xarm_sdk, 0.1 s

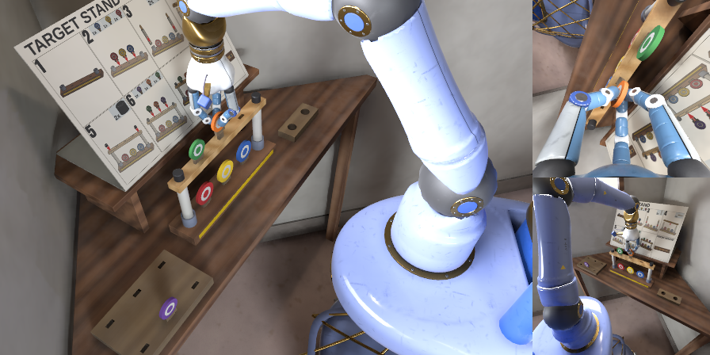R 481 -175 1016, -1 0 -100, 91 -41 0, 0, tips 0 -12 146, 4 4 145, -6 4 144. Base. Camera 286 490 1620, 9 -65 -75, -99 -13 -1
arm.set_servo_cartesian([481.0, -175.5, 1016.5, -179.7, 0.2, 66.1])
arm.set_gripper_position(2)
arm.move_thumb(0.0, -11.6, 145.6)
arm.move_index(3.9, 4.2, 145.3)
arm.move_middle(-5.7, 4.3, 144.3)
base.move(0.0, 0.0, 0.0)

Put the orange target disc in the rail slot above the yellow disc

arm.set_servo_cartesian([481.0, -174.5, 1010.3, -179.7, 0.2, 66.1])
arm.set_gripper_position(203)
arm.move_thumb(0.0, 16.9, 126.6)
arm.move_index(-26.9, -15.1, 114.3)
arm.move_middle(24.4, -13.8, 116.2)
base.move(0.3, -0.1, 0.0)
